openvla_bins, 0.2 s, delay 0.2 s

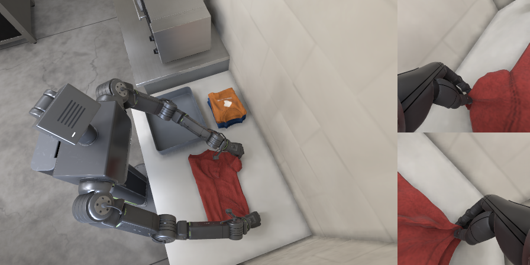R 262 419 1092, 15 36 92, 91 -41 1, 0, tips 13 29 105, 19 41 105, 5 42 106, -10 38 103, -23 40 92. L 220 129 1209, 29 42 86, -94 -6 35, 0, tips 12 -32 105, 20 -42 105, 2 -41 106, -11 -39 102, -23 -40 92. Base. Camera 1208, -5 -40 -92

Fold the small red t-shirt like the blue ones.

125 128 124 131 135 124 0 128 128 128 128 128 128 128 128 128 128 128 128 128 128 128 116 127 116 125 142 122 0 128 128 128 128 128 128 128 128 128 128 128 128 128 128 128 128 128 128
